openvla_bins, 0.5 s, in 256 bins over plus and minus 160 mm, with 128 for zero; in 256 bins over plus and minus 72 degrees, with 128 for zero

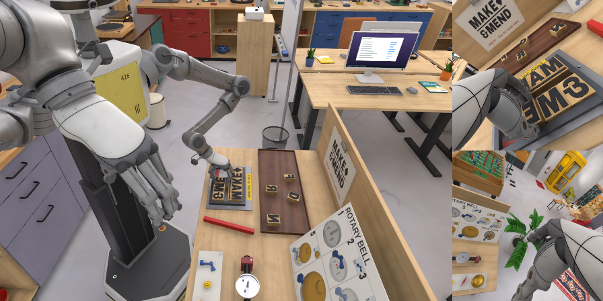R -128 57 397, 0 78 63, 84 34 -42, 104, tips 9 -10 133, 25 112 135, 7 113 135, -11 113 131. L -25 134 1243, 0 78 62, -100 -3 3, 46, tips 13 -17 134, 26 -79 135, 7 -79 136, -11 -46 60. Base. Camera 1776, 0 -78 -62

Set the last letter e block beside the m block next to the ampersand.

128 128 128 128 128 128 255 128 128 128 128 128 128 128 128 128 128 128 128 127 132 127 128 128 128 76 129 128 127 128 128 128 128 128 128 128 128 128 128 128 128
